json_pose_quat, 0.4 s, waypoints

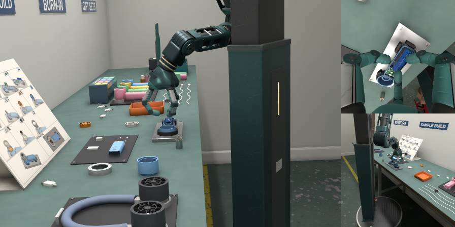R 165 111 48, 0 0 -100, -86 -52 0, 35, tips 0 -26 136, 23 13 137, -23 13 137. Base. Camera -669 1327 379, 54 -81 -21, -84 -55 -5
{"arm": {"position": [0.165, 0.111, 0.048], "rotation": [0.001, 0.871, -0.491, -0.001], "gripper": 0.035, "thumb": [0.000, -0.026, 0.136], "index": [0.023, 0.013, 0.137], "middle": [-0.023, 0.013, 0.137]}, "base": [0.000, 0.000, 0.000]}

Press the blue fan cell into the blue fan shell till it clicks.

{"arm": {"position": [0.167, 0.111, 0.046], "rotation": [0.001, 0.871, -0.490, -0.001], "thumb": [0.000, -0.025, 0.136], "index": [0.022, 0.013, 0.137], "middle": [-0.022, 0.013, 0.136]}}
